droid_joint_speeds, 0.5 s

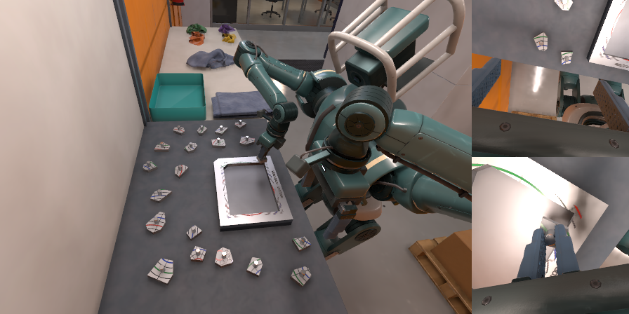R joints 110 23 -101 136 -84 87 -21, 279 -86 110, 17 -16 -97, -74 -67 -2, 13. L joints 6 124 28 118 -43 99 -141, 285 303 325, 0 0 -100, 0 -100 0, 110. Torso joints 373. Base. Camera 502 551 693, -14 -72 -68, -99 13 6

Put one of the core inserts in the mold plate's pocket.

[-0.11, 0.05, -0.14, 0.06, -0.18, -0.06, 0.15, 1.00, 0.00, 0.00, 0.00, 0.00, 0.00, 0.00, 0.00, 0.00, -0.001, 0.000, 0.000, 0.000]
